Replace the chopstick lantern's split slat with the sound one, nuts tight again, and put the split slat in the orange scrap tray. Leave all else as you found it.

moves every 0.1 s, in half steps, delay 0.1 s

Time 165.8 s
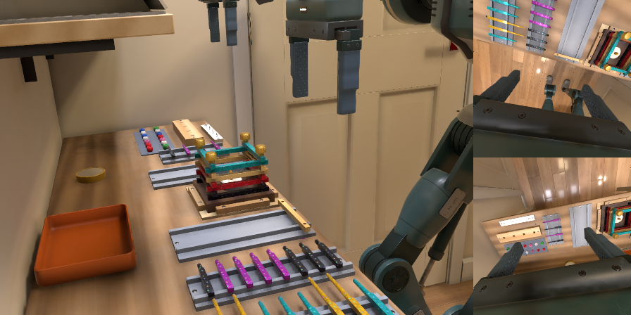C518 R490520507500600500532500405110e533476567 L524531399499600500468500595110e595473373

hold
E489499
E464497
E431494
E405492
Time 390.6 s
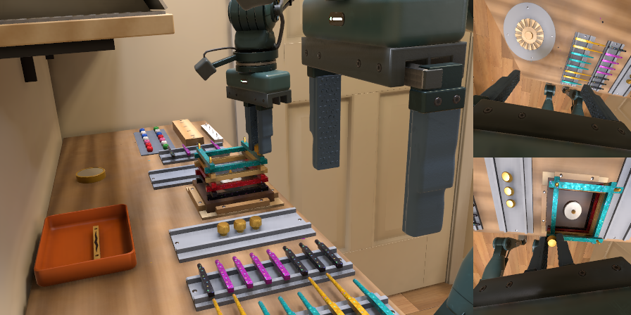C518 R505557434500600500454500589017e536484499 L519531326499600500472500596110e589473297

R498500502500624500500
R498500500500624500500
R498500500500624500500e499492494
R498500500500626500500
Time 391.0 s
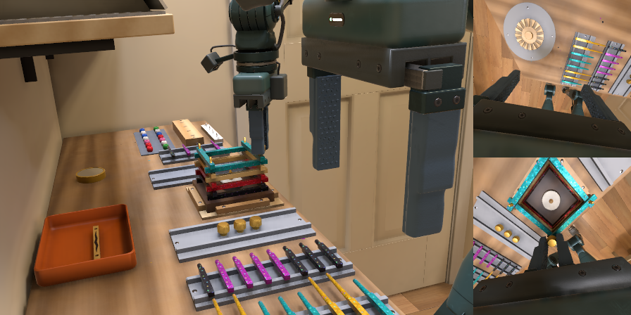C518 R505557434500600500541500591017e536483499 L519531326499600500472500596110e589473297

R498500502500624500500
R498500502500608500510
R498500502500524500500
R498500500502434500500e500496498
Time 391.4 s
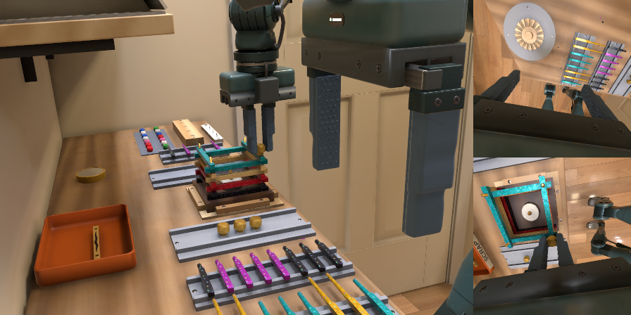C518 R505557434500600499596500528017e536482498 L519531326499600500472500596110e589473297

R500502500502386500500
R502500500500378500500
R502500500500376500500
R500500500500376500500e500504502
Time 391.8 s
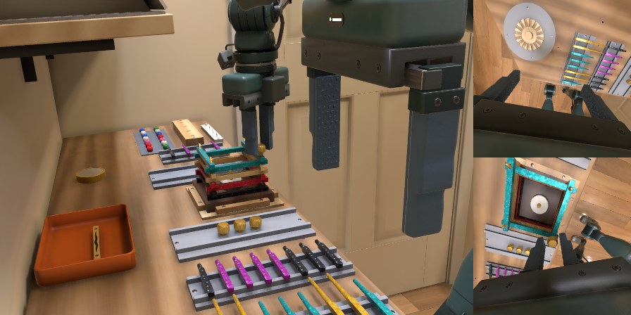C518 R505557434500600500560500580027e536483498 L519531326499600500472500596110e589473297

R500500500500376500500
R500500500500378500500
R500500500500376498500
R500500500500376498500e500502502
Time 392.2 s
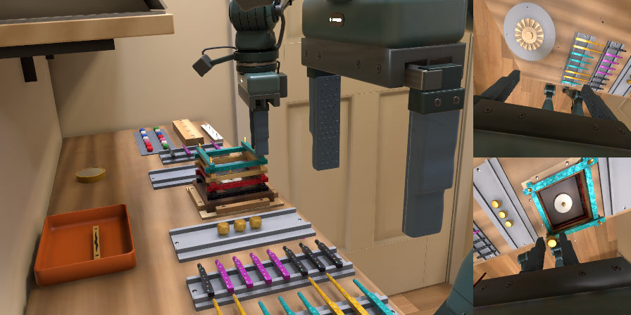C518 R505557434500600500475500597027e536484499 L519531326499600500472500596110e589473297

R500500500500376500500
R500500500500378500500
R500502500500376500500
R500500500498376500500e500502500
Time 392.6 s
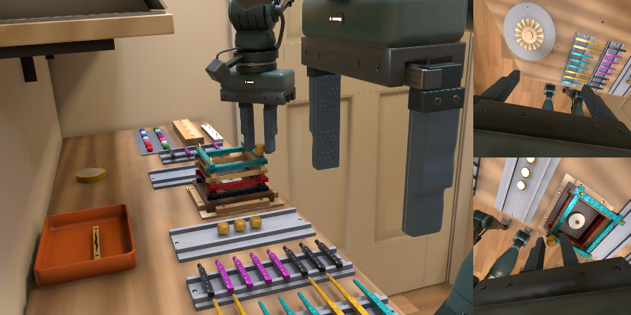C518 R505557434500600500409500541027e536485499 L519531326499600500472500596110e589473297

R500500500500376500500
R500500500500376500500
R500500498500376498500
R500500500500376498500e500500500
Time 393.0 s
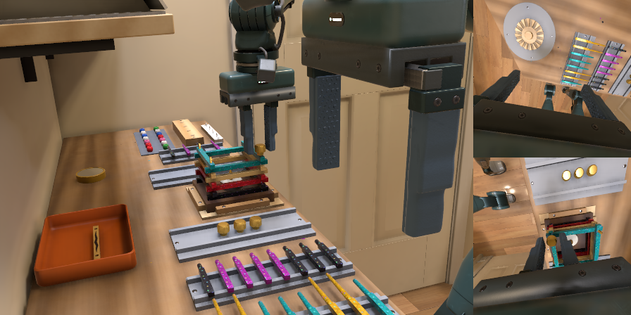C518 R505557434500600500411500455027e536486499 L519531326499600500472500596110e589473297

R500500500500376500500
R500500500500378500500
R502500500500376500500
R500500500500378500500e500500500
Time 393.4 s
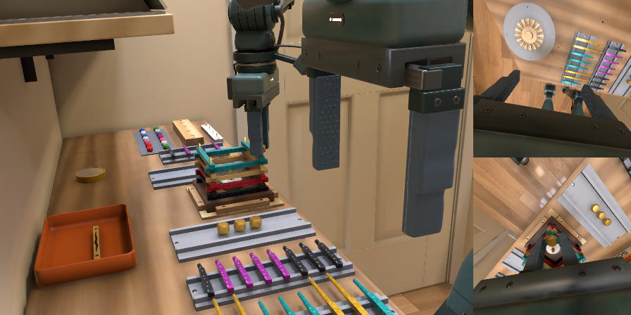C518 R505558434500600500480500402027e536487499 L519531326499600500472500596110e589473297

R500500500500376500500
R500500500500384500484
R500500500500424500500
R500500500500464500500
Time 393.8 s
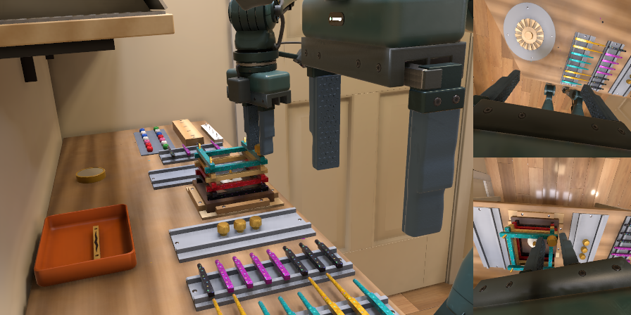C518 R505557434500600500562500421023e536488500 L519531326499600500472500596110e589473297

hold
R498500500500498500500
R498500500500500500493
hold
hold
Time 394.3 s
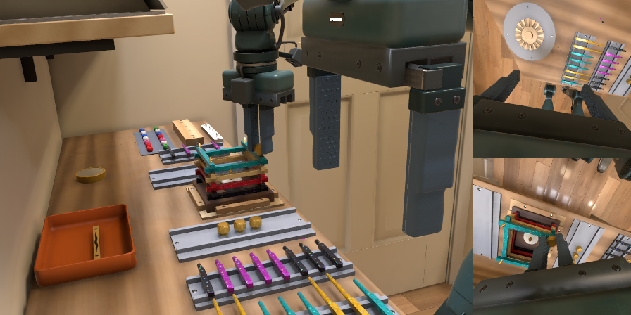C518 R505558434500600500574500433017e536488499 L519531326499600500472500596110e589473297

hold
R500500500500550500500
R500500500500600500500e500494498
R500500500500622500500
R500500500500622500500
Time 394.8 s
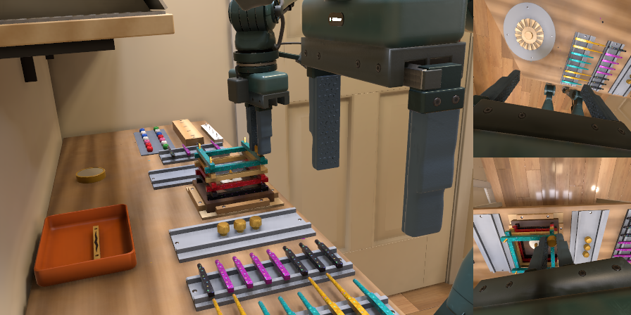C518 R505558434500600500536500407017e536488499 L519531326499600500472500596110e589473297

R500500500500624500500e499492496
R500500500500626500500
R500500500500626500500
R500500500500624500500
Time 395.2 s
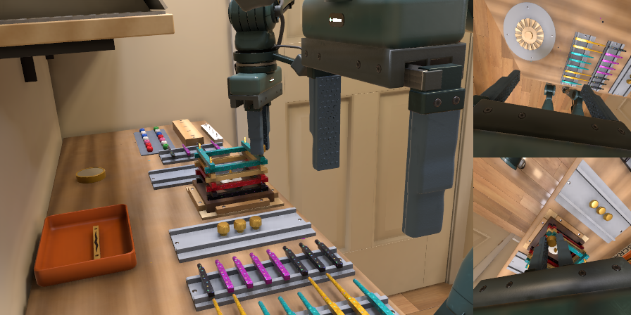C518 R505558434500600500450500414017e536487499 L519531326499600500472500596110e589473297

R500500500500624500500e500494498
R500500500502624500500
R500500500502624500500
R500500500500626500500
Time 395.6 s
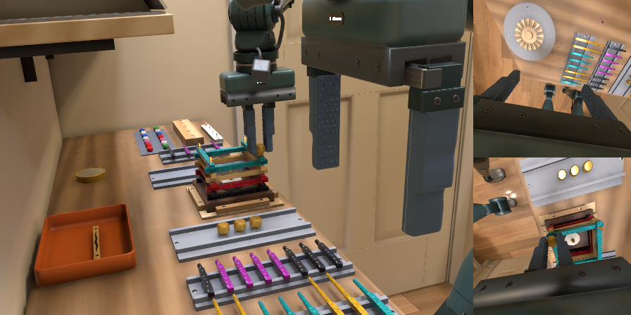C518 R505558434500600500401500485017e536486499 L519531326499600500472500596110e589473297

R500500500500626500500e502490502
R500500500500624500500
R500500500500624500500
R498500500500624500500
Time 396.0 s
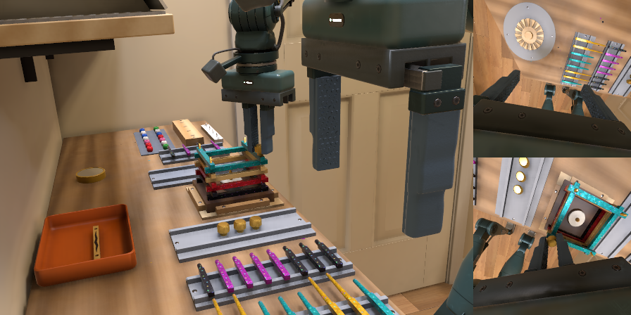C518 R505558434500600500427500568017e536485499 L519531326499600500472500596110e589473297

R498500500500626500500
R498500500502624500500e499490496
R500500502502624500500
R500500502500626502500
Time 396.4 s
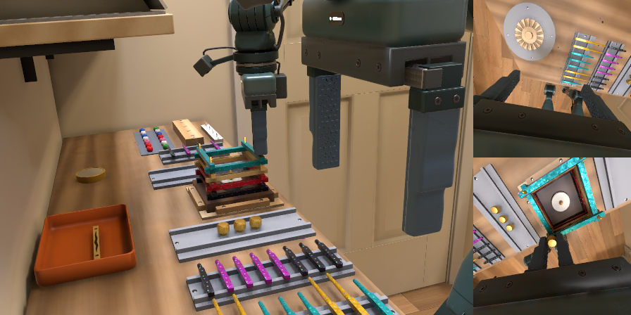C518 R505558434500600500508500600017e536484499 L519531326499600500472500596110e589473297

R500500502500624502500
R498500500500624500500e499490494
R498500500500624500500
R500500500500606500510
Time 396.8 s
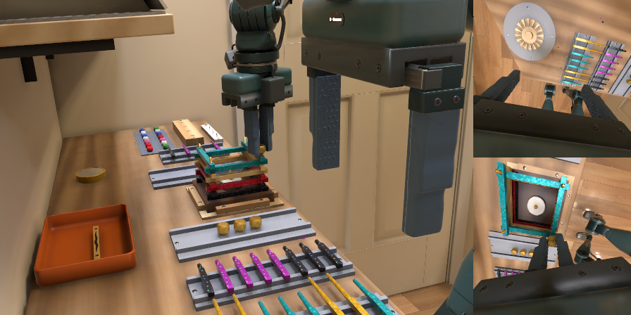C518 R505558434500600500584500555017e536483498 L519531326499600500472500596110e589473297

R500500500500524500500
R500500500500434500500
R500500500500386500500e500502500
R500500500500378500500
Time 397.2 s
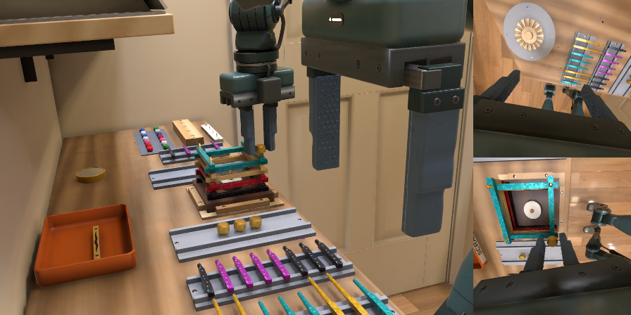C518 R505558434500600500583500556027e536483498 L519531326499600500472500596110e589473297

R500500500500376500500
R500500502502378500500
R500500500500378500500e500502502
R500500500500376500500
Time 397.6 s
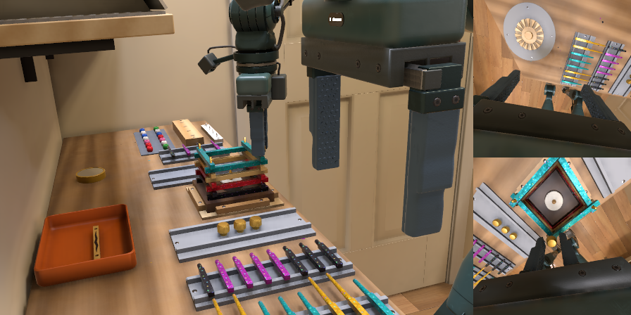C518 R505558434500600500509500600027e536484499 L519531326499600500472500596110e589473297

R500500500500376500500
R500500500500376500500
R500500500500376500500e500502500
R500500500500378500500
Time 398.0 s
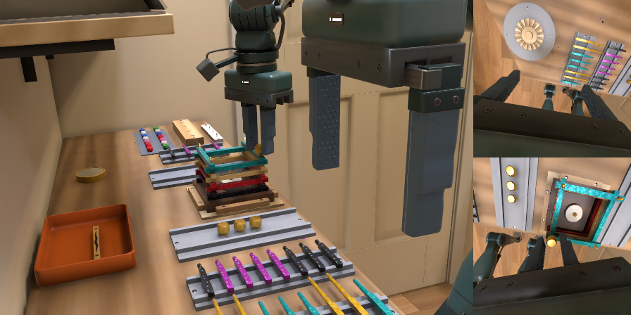C518 R505558434500600500427500569027e536485499 L519531326499600500472500596110e589473297

R500500498500376500500
R500502500500378498500
R500500500500378498500e500502502
R500500500500376500500
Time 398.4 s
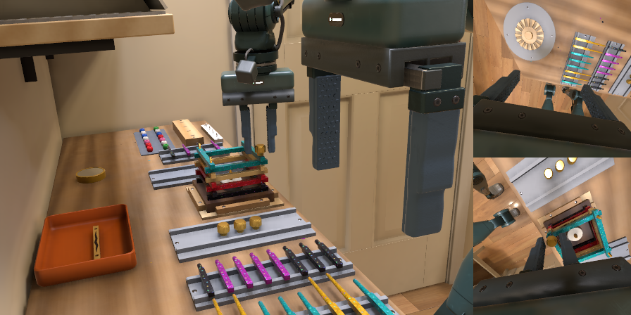C518 R505558434500600500401500487027e536486499 L519531326499600500472500596110e589473297

R500500500500376500500
R502500500500378500500
R500500500500378500500e500500500
R500500500500376500500
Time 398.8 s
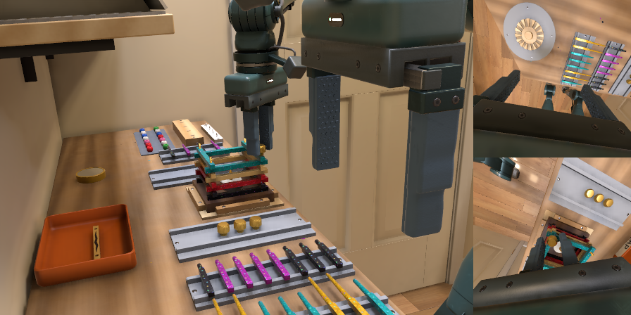C518 R505558434500600500448500415027e536487499 L519531326499600500472500596110e589473297

R500500500500376500500
R500500500500376500500
R500500500500376500500e500502500
R500500500500384500482
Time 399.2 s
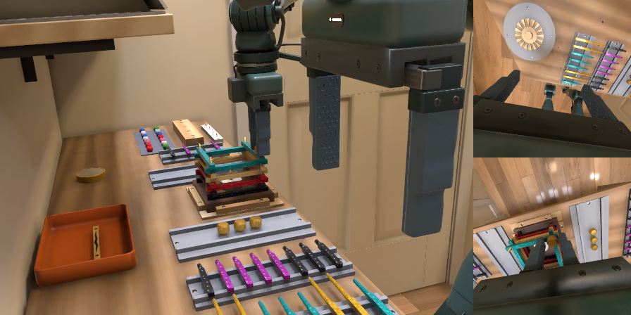C518 R505558434500600500535500406027e536488500 L519531326499600500472500596110e589473297

R500500500500422500500
R500500500500466500500
R500500500500490500500
hold
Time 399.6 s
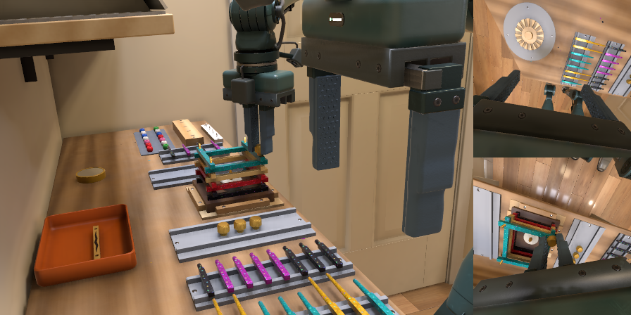C518 R505558434500600500574500432017e536488500 L519531326499600500472500596110e589473297

hold
R500500500500548500500e500494498
R500500500500596500500
R500500500500618500500
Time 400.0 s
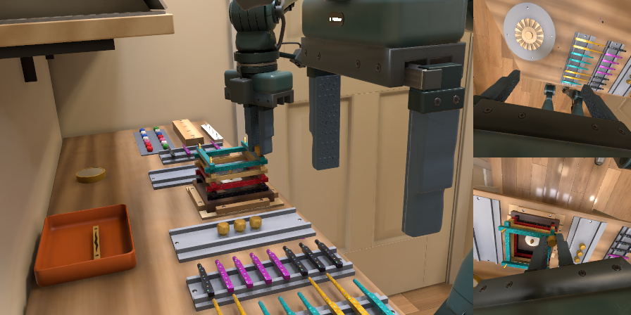C518 R505558434500600500557500418017e536488500 L519531326499600500472500596110e589473297

R500500500500618500500e500494498
R500500500500616500500
R500500500500618500500
R500500500500618500500
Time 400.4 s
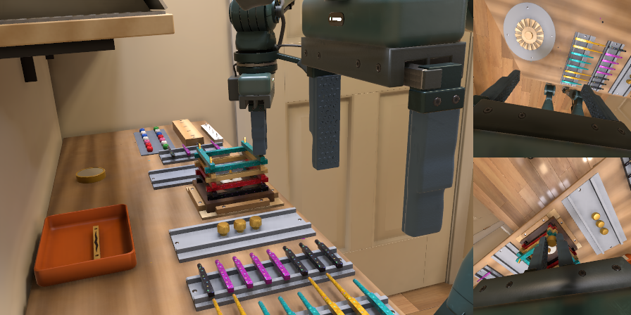C518 R505558434500600500476500403017e536487499 L519531326499600500472500596110e589473297

R500500500500620500500e500496498
R500500500500618500500
R500500500500618500500
R500500500500618500500e499492496
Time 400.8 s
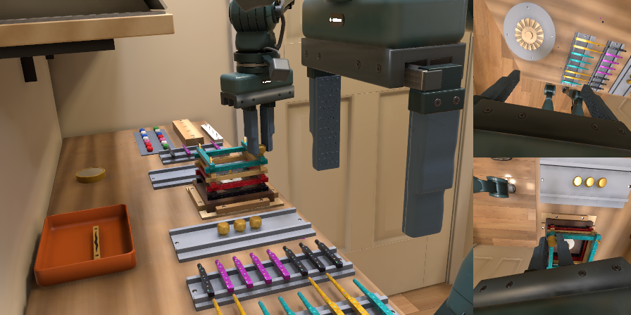C518 R505558434500600500411500455017e536487499 L519531326499600500472500596110e589473297

R500500500500618500500
R500500500500618500500
R500500500500618500500
R500500500500618500500e499492496
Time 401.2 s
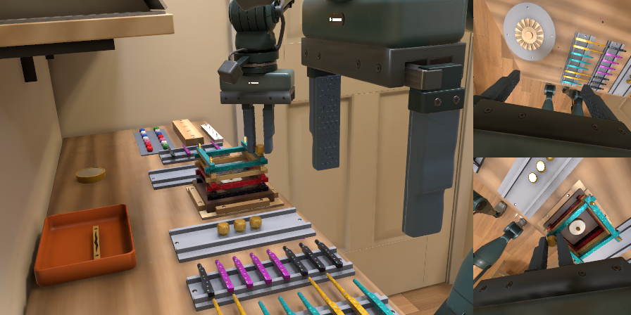C518 R505558434500600500408500538017e536486499 L519531326499600500472500596110e589473297

R498500500500616500500
R498500500500616500500
R500500500500618500500
R500500500500620500500e499494496
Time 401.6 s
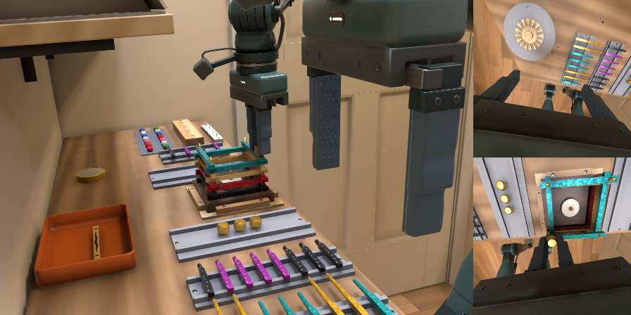C518 R505558434500600500467500594017e536485499 L519531326499600500472500596110e589473297

R500500500500618500500
R498500500500618500500
R498500502500618500500
R498500502500618500500e499492494
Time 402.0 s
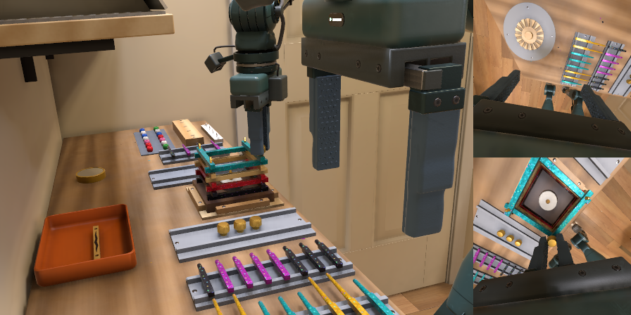C518 R505558434500600500550500587017e536484499 L519531326499600500472500596110e589473297

R500500500502616500500
R500500500502596500500
R500500502500568500500
R500500502500538500500
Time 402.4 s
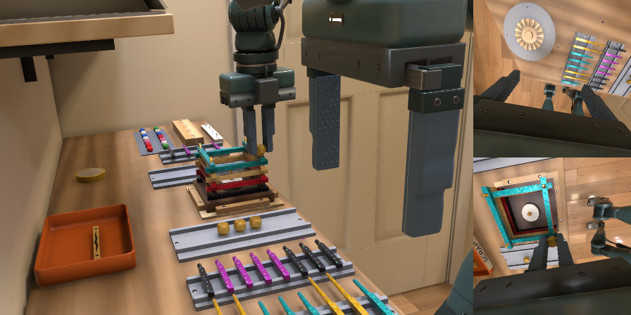C518 R505558434500600500595500531017e536482498 L519531326499600500472500596110e589473297

hold
hold
hold
R500500500500500500510
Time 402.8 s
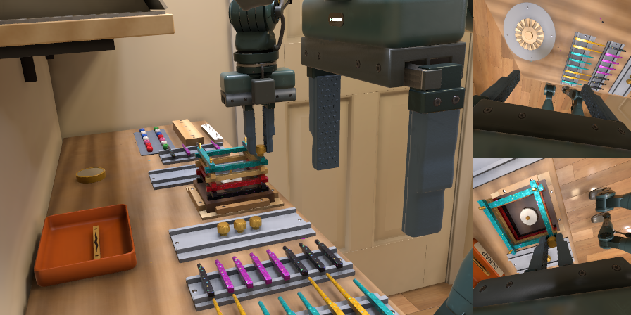C518 R505558434500600500598500520017e536482498 L519531326499600500472500596110e589473297

hold
hold
hold
R500490498
R500472498
